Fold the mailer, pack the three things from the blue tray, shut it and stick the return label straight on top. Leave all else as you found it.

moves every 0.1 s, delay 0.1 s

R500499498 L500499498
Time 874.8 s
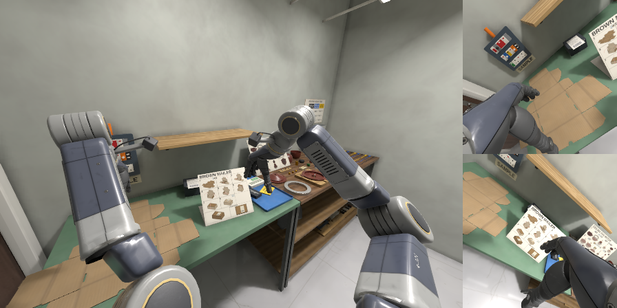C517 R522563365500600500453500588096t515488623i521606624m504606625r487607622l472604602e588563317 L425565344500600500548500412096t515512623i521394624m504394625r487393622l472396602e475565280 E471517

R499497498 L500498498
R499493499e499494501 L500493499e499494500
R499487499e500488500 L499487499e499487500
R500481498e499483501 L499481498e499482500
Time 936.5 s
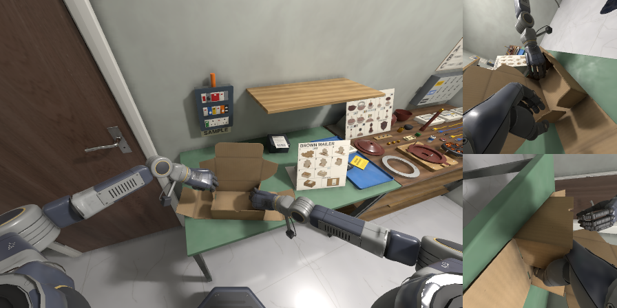C543 R531663346500568573400502498000t514543624i521558626m505554625r487551621l472553609e613598266 L471640343509595531400508503019t515470624i521436625m504435625r488436622l473433609e386589277 E500543

L448502507499498487500t500496500i500505500m500504500r500505500l500504500e497522468
L448504508499498487500t500496500i500505500m500504500r500505500l500504500e501518477
L449507509499498487500t500496500i500505500m500504500r500505500l500504500e504516485
L452513508500498486500t500496500i500506500m500504500r500505500l500504500e507515493
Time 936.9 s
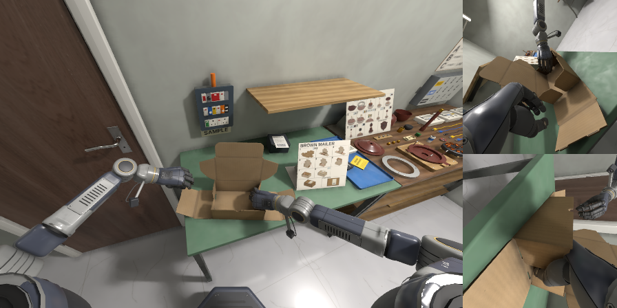C543 R531663346500568573400502498000t514543624i521558626m505554625r487551621l472553609e613598266 L449640346527591531404529499009t515465624i521442626m504440625r488441622l473438609e384599262 E500543

L467528508500497487500t500496500i500506500m500505500r500505500l500504500e512518501
L485542507499497489500t500496500i500505500m500505500r500505500l500504500e518521508
L498544504499499493500t500495500m500505500l500504500e518519510
L503536502500500497500t500498499i500503499m499500500l500504500e514513509
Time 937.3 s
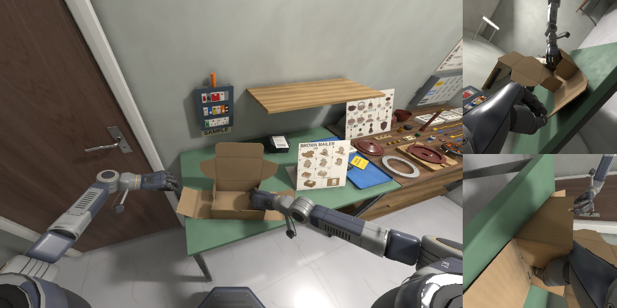C543 R531663346500568573400502498000t514543624i521558626m505554625r487551621l472553609e614598266 L435651350544584532412548495000t515461625i521448626m504445625r487448622l473443609e390607262 E500543

L503521500t501490497i499506498m500502499
Lt501488496i499507497m500502499
L500500500t500495499i499503499m500501500
hold
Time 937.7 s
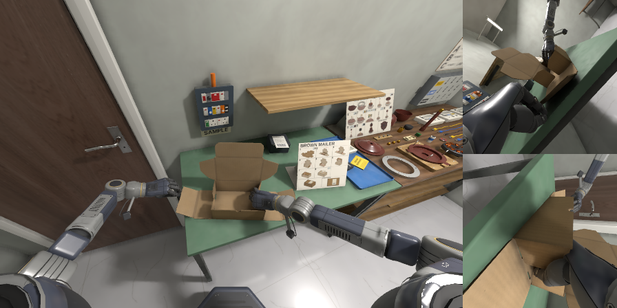C543 R531663346500568573400502498000t514543624i521558626m505554625r487551621l472553609e613598266 L435661350547583532414550495000t515458624i521449626m504448625r487449622l473447609e394611264 E500543

Lt501497499
hold
L501500501
hold
L501500501t501497499i500504499
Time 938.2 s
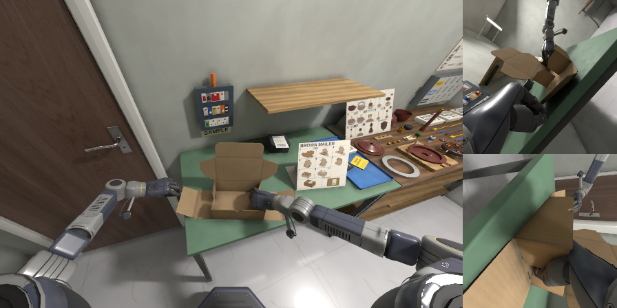C543 R531663346500568573400502498000t514543624i521558626m505554625r487551621l472553609e613598266 L435661350546583531413550495000t514458624i521448626m504448625r487449622l473447609e394611264 E500543

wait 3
Li500503499
hold
hold
Li500502499
hold
hold
Lt501497499
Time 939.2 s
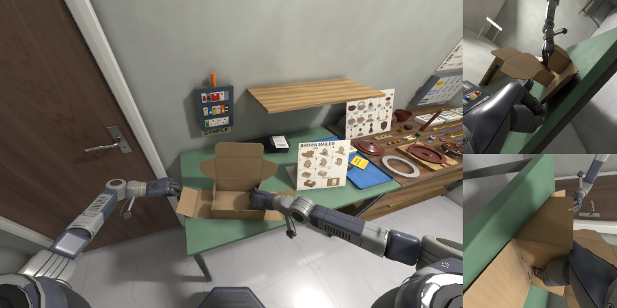C543 R531663346500568573400502498000t514543624i521558626m505554625r487551621l472553609e613598266 L436661351546583532413550495000t514459624i521450625m504448625r487449622l473447609e394611264 E500543

Li500500499
Lt501496498
hold
Lm500501500
L501500500
L509502498500499499500
L520505497500498499500
L527507496500499495500i500499500
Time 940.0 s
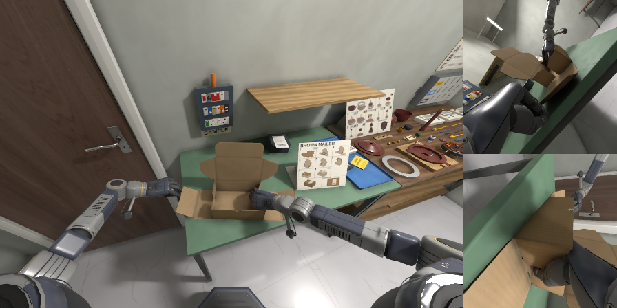C543 R531663346500568573400502498000t514543624i521558626m505554625r487551621l472553609e613598266 L437661350546583532414550494000t514460624i521451625m504451624r487449622l473447609e394611264 E500543

L533509496500501491500t500495498e514514500
L537508497500501491500e513512502
L540508497500502494500i501496501m499489505
R493507498499498501500 L539507496499504497500t499495498i501495501m499489505r500498500l499499500
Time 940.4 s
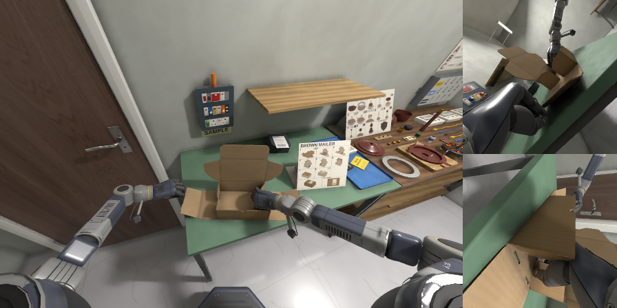C543 R534664347501568574400503499000t514540625i520558626m505552624r488550620l472553609e614597266 L445661351553577535420560492000t515463624i521453624m505460619r487449622l473447609e398616262 E500543

L538506495499505499500t499497499i501491502m499489505r500497500l500498500
L538504495499505501500t498505499i502483503m498484506r500493500l500492500
R502501502500500500500 L498505502499500501500t498500500i502487503m498488507r500497500l500497500e500499501
R505502503 Lt498500500i501489502m499486507
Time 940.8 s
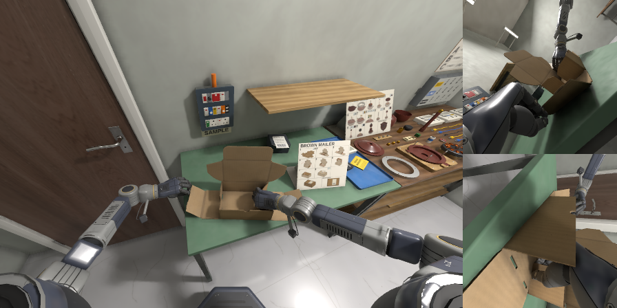C543 R534664347500568574400502499000t515538625i520556626m505550623r488550620l472553609e614596268 L453658350557574535422563494000t516464624i521450626m504457619r487446622l473444609e400618261 E500543

Rt504527487i499482492m500492495 Li499501499m500492504
Lt500498500
Lt501498500i499504499m501497501
R502504500 Lm501500500
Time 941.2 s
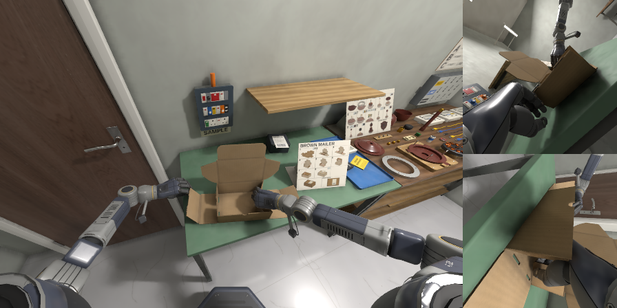C543 R534663347501568573400502499000t514542624i521556626m504553624r488551620l472553609e614596266 L449660351557574536423563492006t514464624i522443626m503443627r488445622l472443609e399617261 E500543

Ri499484493m501491496r501498499
Lt500499500m500502499
L500500498t500503500i500497499m500498499r500496500l500496500
R504504499501499500500 L497501492501500499500m500497499
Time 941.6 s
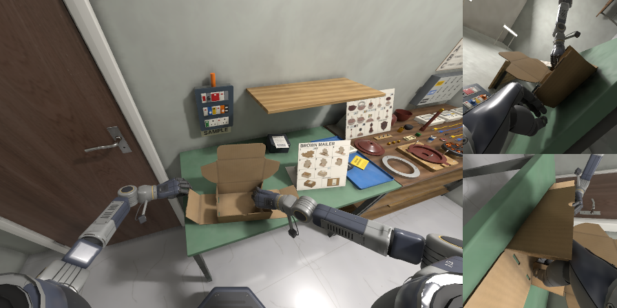C543 R534663347501568573400502499000t514541624i519556625m504553624r488551620l472553609e614596266 L449660351556574536422563492003t514462624i521445626m504443626r488445622l472443609e399617261 E500543

R508505499501497500500 L495502486501500498500t501502500
R511505499500497499500 L493503484502499498500i500497500
R513506500501498499500 L493503483502499498500
R511510501 L493503483501500498500
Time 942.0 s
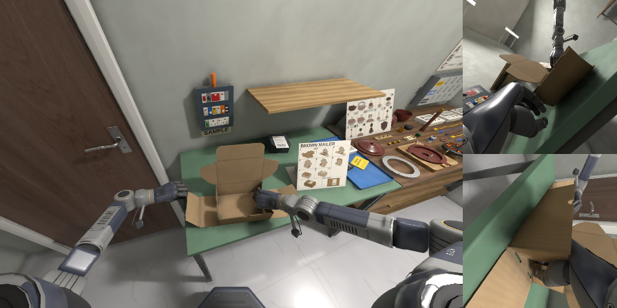C543 R536663346498569573400502496000t513541624i519554625m505553624r488552621l472553609e616586272 L447661346558572538424564493009t515465624i521442625m504440625r487441622l472439609e400620256 E500543

R509514501501499499500t506527488i501487495m500490495r500496498 L494503484501500498500m500501500e500503487
R507515501t505529486i501487494m500494497r500498499 L496503490501500499500i500501500
hold
hold
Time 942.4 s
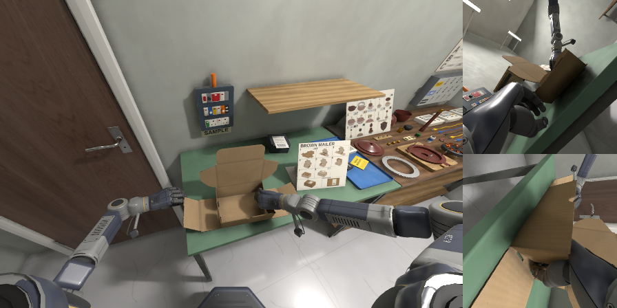C543 R537663346497570572400503494000t513540625i521553625m504552624r488552621l472553609e615579278 L444662341559570540426567494009t515464624i521441625m504441625r487441622l472439609e401621251 E500543

R508513502
hold
hold
Lm500501499
Le509507499
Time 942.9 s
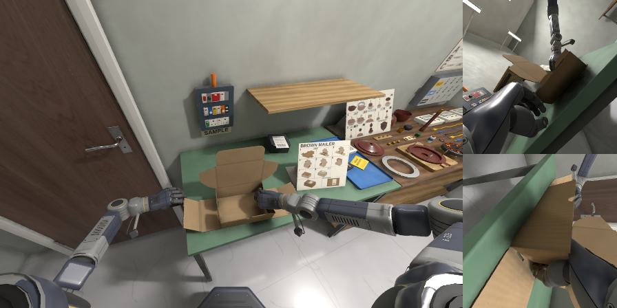C543 R537663346498570571400503494000t513541624i522553625m504553624r488553621l472553609e615579278 L444662341560570539426567494008t515464624i521442625m504441625r487441622l472439609e401621251 E500543

Le517513498
Lm500500501e520514499
Le520513501
Le520512502
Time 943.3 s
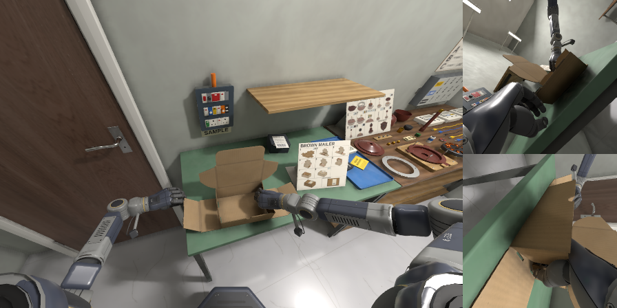C543 R537663346498570571400503494000t513541624i522553625m504553624r488553621l472553609e615579278 L444662341560570540426567494008t515464624i521442625m504442625r487441622l472439609e406625250 E500543

Li500499501e519510503
Le519509504
Le518508504
Le517507505
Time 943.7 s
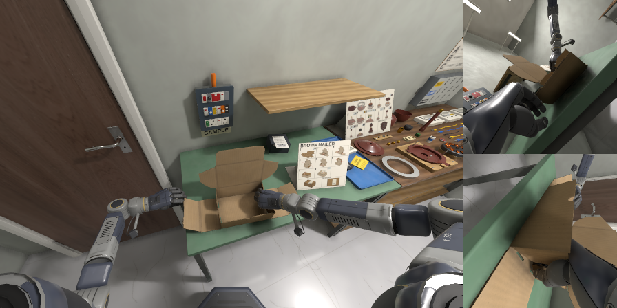C543 R537664346498570571400503494000t513541624i522553625m504553624r488553621l472553609e615579278 L444662341560570540426567494008t515465624i521441626m504442626r487441622l472439609e415630252 E500543

Le517506505
Le516505506
Li500500499e515505506
Le515504506
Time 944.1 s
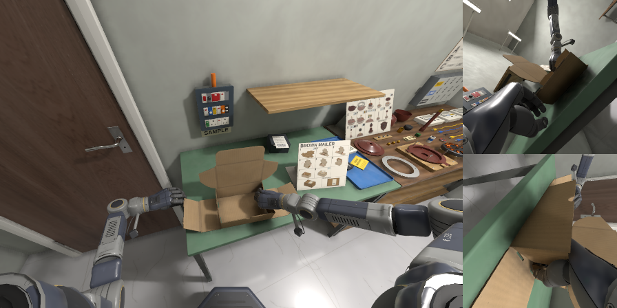C543 R537664346498570571400503494000t513541624i522553625m504553624r488553621l472553609e615579278 L444662341560570540426567494008t515465624i521441626m504442626r487441622l472439609e422633254 E500543

Le515503507
Le514502507
Li500500501e513502507
Le513501507
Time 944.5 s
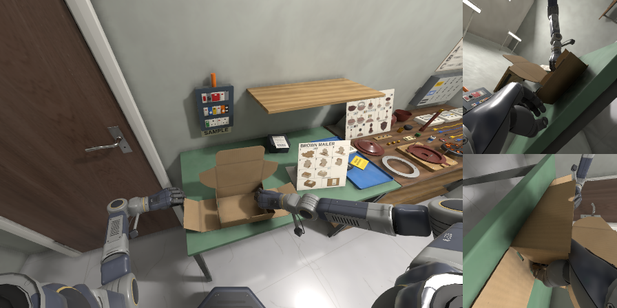C543 R537663346498570571400503494000t513541624i522553625m504553624r488553621l472553609e615579278 L444662341560570540426567494008t515465624i521442625m504442626r487441622l472439609e428634257 E500543

Le513501508
Le512500508
Le512500508
Le512500508
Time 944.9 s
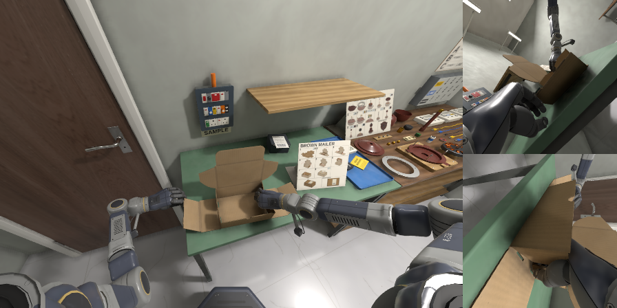C543 R537663346498570571400503494000t513541624i522553625m504553624r488553621l472553609e615579278 L444662341560570540426567494008t515465624i521442626m504442626r487441622l472439609e434635260 E500543

Le511499509
Le511498509
L501499500i500502500m500501500r500501500e511498510
L494492496499498500500t500496500i500506500m500506500r500505500l500505500
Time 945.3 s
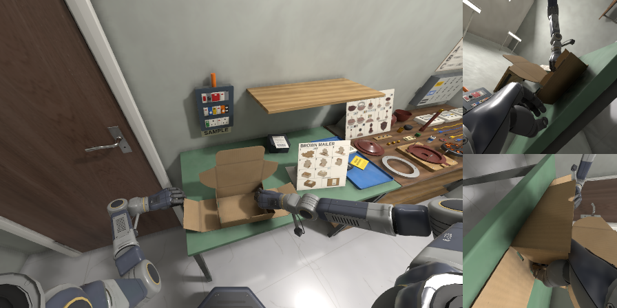C543 R537664346498570571400503494000t513541624i522553625m504553624r488553621l472553609e615579278 L444662341560570540426567494008t515465624i521442626m504442626r487441622l472439609e439634264 E500543

L483481491499495500500
L487471483498490499500t500496500i500506499m500506499r500506500l500505500
L503465476496486498500t500496500r500505500l500505500
L518464471495483498500t500496500m500502500r500503500
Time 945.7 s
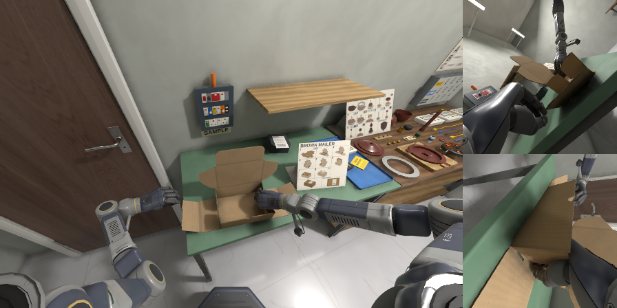C543 R537663346498570571400503494000t513541624i522553624m504553624r488553621l472553609e615579278 L439654337557570543427567487000t515461624i521448626m504448625r487446622l472444609e442635261 E500543

L527467469496482498500t500498499
L534476470496482497500t501488496i499508498m500503499
L541488471496482496500t500496498i499504499m500501499
L547495472496482496500t500497499
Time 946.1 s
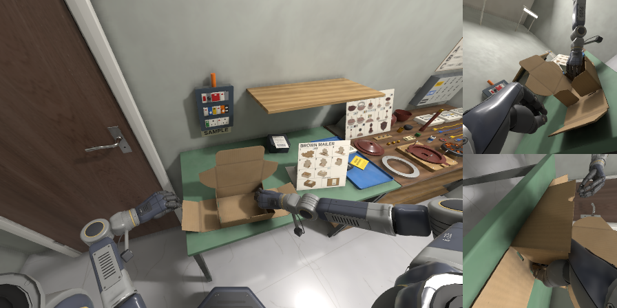C543 R537663346498570571400503494000t513541624i522553625m504553624r488553621l472553609e615579279 L448641324545573552435567463000t515459624i521448626m504450625r487449622l472447609e451638233 E500543

L550498473496481497500
L550499474496481497500t501495499
L550500474496481497500
L549501475496481497500
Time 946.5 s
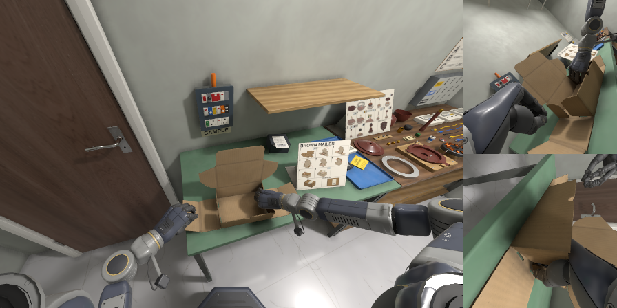C543 R537663346498570571400503494000t513541624i522553625m504553624r488553621l472553609e615579279 L468640312533575558451566443000t514461624i520451625m504450624r487449622l472447609e455623197 E500543

L548503477496481497500t501495498
L541506484497485498500i501500499
L530510493498491499500
L523515498497495499500e466515506
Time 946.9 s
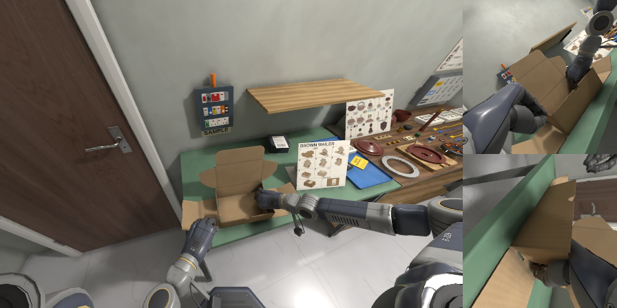C543 R537664346498570571400503494000t513541624i522553625m504553624r488553621l472553609e615579279 L487641303520577561471564429000t514460624i521451625m504450625r487449622l472447609e460604179 E500543

L520515500498496499500t501496499e461523513
L524518503499495499500i500499500e476525518
L529525506499494499500e494526522
R506513502502500500500 L522521510499496500500
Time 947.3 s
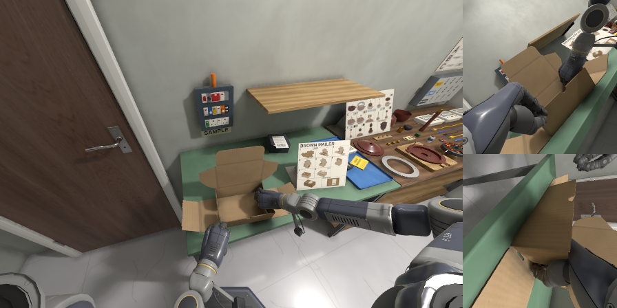C543 R537663346498570571400503494000t513541624i522553624m504553624r488553621l472553609e615578279 L497648302517578560478562425000t514461624i521452625m504450624r487449622l472447609e448612184 E500543

R506512503498500499500 L507509514
L499502515
R506512503500501500500 L497501514
R506512502502501500500 L498500510
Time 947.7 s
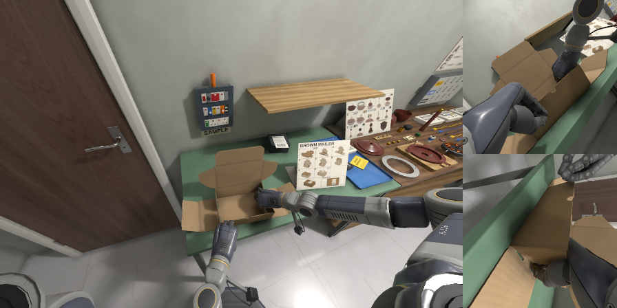C543 R537664346497572569400503493000t513541624i522553624m504553624r488553621l472553609e613575282 L502653307515579560481562424000t514461624i521452625m504450624r488450622l472447609e452618189 E500543

R506512501505500500500 L499500506
R505513500507500500500 L500500503500500500500
R504513500509500500500 L500501501t500496498
R505514500509500500500 L494497491500503500500t500498498i501495501m500499500r500496501l500499500
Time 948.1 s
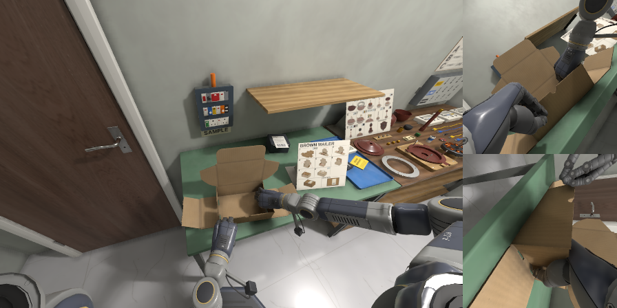C543 R537663347497570572400502494000t514541624i522554625m504553624r488553621l472553609e615579278 L502653309514579560481562424000t514461624i521452625m504450624r488452621l472447609e455618190 E500543

L486491479501506501500t500502500i500497500m500495501r500494501l500495500
L475485477503510502500t500505500i501489501m500492501r500492500l500494500
L464480485504513502500t500505501i501489501m500493501l500494500
L464481493503513502500i500492500l500496500
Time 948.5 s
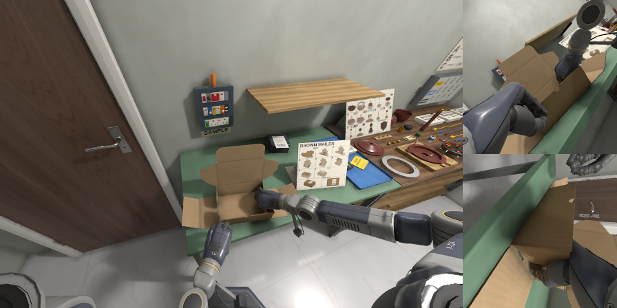C543 R537663347498568573400502495000t514541624i522554625m504553624r488553621l472553609e616583275 L495649302519577560474563427000t514463624i521449626m504446625r488446622l472444609e441614186 E500543

L470487499502511502500t501501500i500496500m500498500l500497500
L475492502502509502500e433488525
L476493503503509502500e429481535
L476496506503509502500e429474545
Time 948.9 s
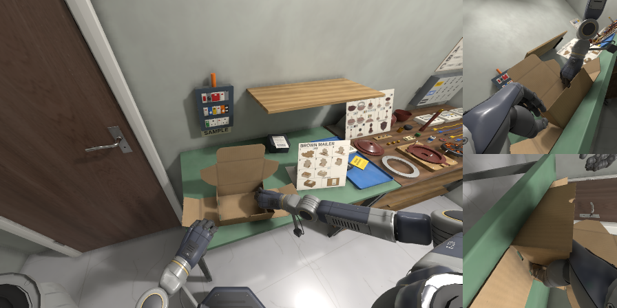C543 R537663347498568573400503495000t514541624i522554625m504553624r488553621l472553609e616583275 L482643301527576559460565436010t514466624i522441626m504442625r488442622l472439609e413609192 E500543

L477499510503510502500t500499500i499501499e435469554
L478500513503510502500e445464557
L481499513503509502500e463468544
L484499511503508501500e483479523
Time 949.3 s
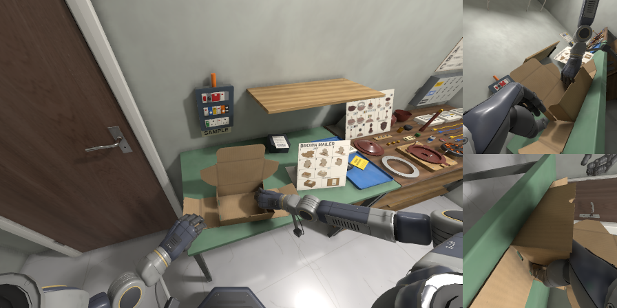C543 R537663347498568573400503495000t514541624i522554625m504553624r488553621l472553609e616583275 L473642303534574558450567445009t515465624i521441625m504442625r488441622l472439609e384595215 E500543

L486500509502507501500e496491502
L486500509502507501500e502499493
L484501510502507501500e504504491
L479502513502509501500e503505497
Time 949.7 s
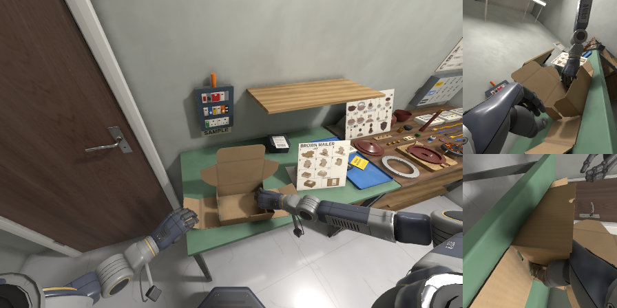C543 R537663347498568573400503495000t514541624i522554625m504553624r488553621l472553609e616583275 L465641309540572557442568455008t515465624i521442625m504442625r488441622l472439609e380589219 E500543

L473503516503512502500e499502506
L469504518503515503500e495500516
L467504520503517503500e494502524
L470508521503515503500e498510526
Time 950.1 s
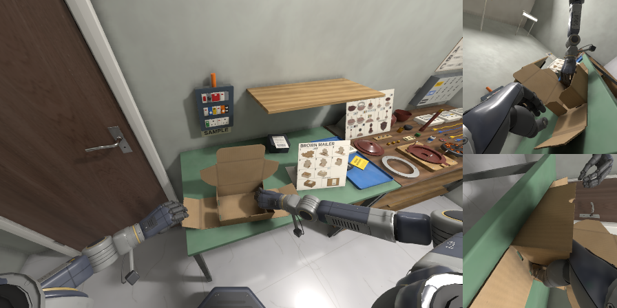C543 R537663347498568573400503495000t514541624i522554625m504553624r488553621l472553609e616583275 L453642315548570552433568470008t515465624i521442625m504442625r488441622l472439609e380590222 E500543

R507515500507499501500 L476514520503512502500e504519524
L484522518502507501500e510527519
L491528516e515532513
L496531514e515529513
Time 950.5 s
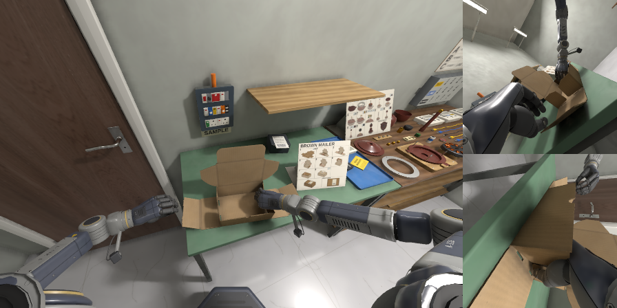C543 R537663346498568573400502495000t514541624i522554625m504553624r488553621l472553609e616582275 L442649323555570546427567486008t515465624i521442625m504442625r488441622l472439609e381598232 E500543

L498532513e513522516
L499524509
L500511504
hold
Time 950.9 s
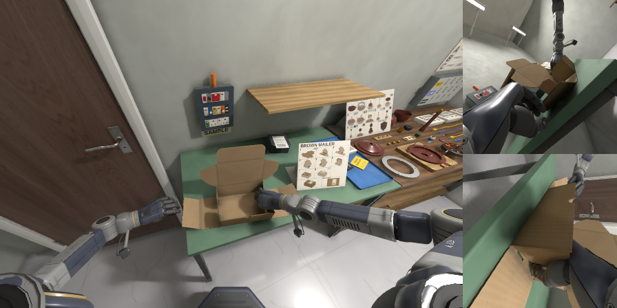C543 R537663346498568573400502495000t514541624i522554625m504553624r488553621l472553609e616582275 L440661328555570546427567486008t515465624i521442625m504442625r488441622l472439609e387608238 E500543

hold
L501499500m500501500r500501500l500501500
R504515500 L497499501t500496500i500504500m500505500r500505500l500505500
R502515500 L492499501
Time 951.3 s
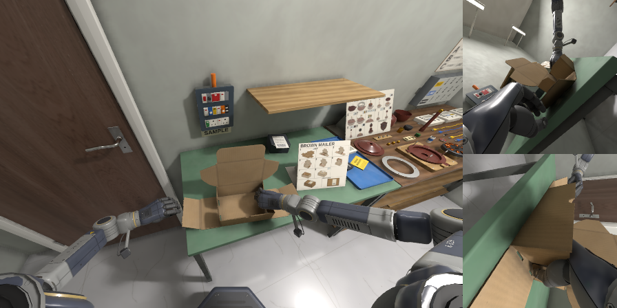C543 R537663346498568573400502495000t514541624i522554625m504553624r488553621l472553609e616582275 L440662329555570546427567486008t515465624i521442625m504442625r488442622l472439609e387608238 E500543

R497515499 L487500502500501500500i500504500m500505500r500505500l500505500
R492515498507500501500 L483500502t500496500i500504500m500504500r500504500l500505500
R487514497 L481499502500501500500i500504500m500503500
R482514496506501500500e484561463 L480499502t500496500l500502500e500501505
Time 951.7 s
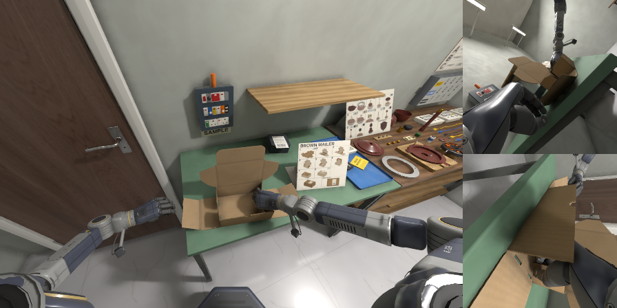C543 R535664346498568573400502495000t514541624i522555625m504553624r488551620l472553609e615589272 L435662329555570546427567486000t515461624i521446625m504447626r488447622l472444609e386607240 E500543

R479514496e478565460 L479500503500501500500t501496499i500502499m500502499e503505505
R480514497505502500500e474558465 L479501502500501500500t502487495i499507497m500504498e501502507
R482514498e474547471 L481501502500501500500t502485494i499509497m500505498e499498508
R484514499505503499500e475539476 L484501502500501500500t501495498i500504499m500502499e498497508
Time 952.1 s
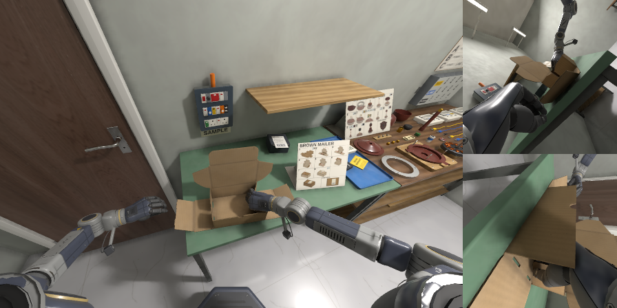C543 R526663345497567574400501495000t515542624i522556625m504553624r488551620l472553609e609605263 L425661330556570545427567487000t515458624i521448625m504450625r488449622l472447609e385607242 E500543

R489514499e479531480 L489501502t501498500i500503499m501500500e499498506
R493514499e483524483 L493500501e499499504
R497514500e486519484 L496500500e499499502
Lm500501500e500500501
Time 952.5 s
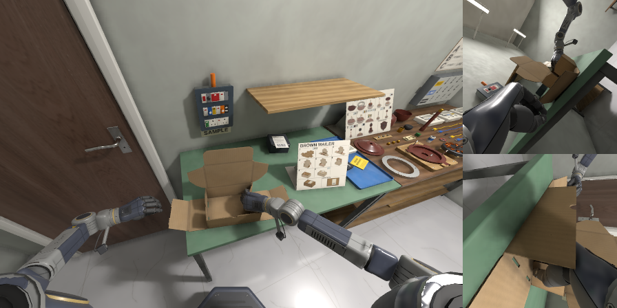C543 R521663345498567574400501496000t515542624i522556625m504553624r488551620l472553609e605613260 L420661331556570544427567488000t515458624i521448625m504450625r488449622l472447609e385606245 E500543

hold
Lt500497498i500503499
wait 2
L499501500t500497499
hold
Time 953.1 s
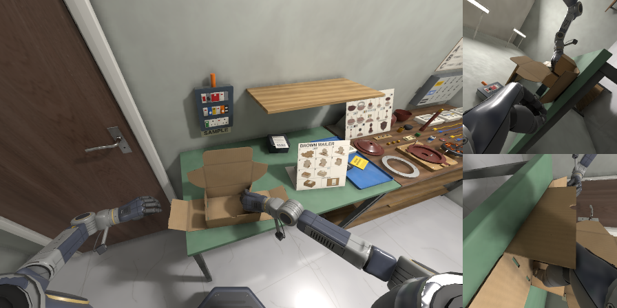C543 R520664345498567575400501496000t515542624i522556625m504553624r488551620l472553609e604613260 L419661331556570544427567488000t515458624i521448625m504450625r488449622l472447609e385606245 E500543

L499501500
Lt501496499
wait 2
L508503498500501499500
L517505494500501497500
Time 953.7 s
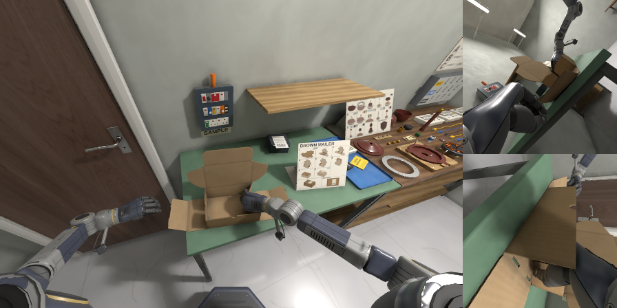C543 R520664345498567575400501496000t515542624i522556625m504553624r488551620l472553609e604613260 L419662331556570544427567488000t515458624i521448625m504450625r488449622l472447609e385606245 E500543

L521505493500501497500
L519503493501501497500
L516496496
L512488500
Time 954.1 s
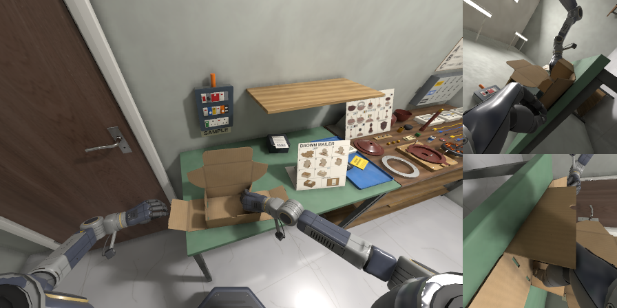C543 R520664345498567575400501496000t515542624i522556625m504553624r488551620l472553609e604613260 L427663328560567544429570490000t515458624i521448625m504450625r488449622l472447609e387609242 E500543

L513483502
L515484503
L518494503t500497499
L521507504
